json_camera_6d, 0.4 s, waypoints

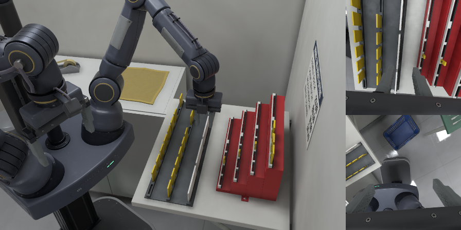R -222 58 713, 5 75 66, -63 54 -56, 110. L 105 26 1137, 6 75 66, 97 11 -22, 34. Base. Camera 978, -6 -75 -66
{"right": {"position": [-0.222, 0.058, 0.713], "rotation": [0.771, 0.390, -0.503, -0.634, 0.537, -0.556], "gripper": 0.110}, "left": {"position": [0.105, 0.026, 1.137], "rotation": [0.240, -0.655, 0.716, 0.969, 0.115, -0.219], "gripper": 0.034}, "base": [0.000, 0.000, 0.000]}

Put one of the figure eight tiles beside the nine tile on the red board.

{"right": {"position": [-0.223, 0.058, 0.713], "rotation": [0.771, 0.389, -0.504, -0.634, 0.538, -0.556], "gripper": 0.110}, "left": {"position": [-0.031, 0.081, 1.215], "rotation": [0.240, -0.654, 0.717, 0.969, 0.119, -0.216], "gripper": 0.034}, "base": [0.000, 0.000, 0.000]}
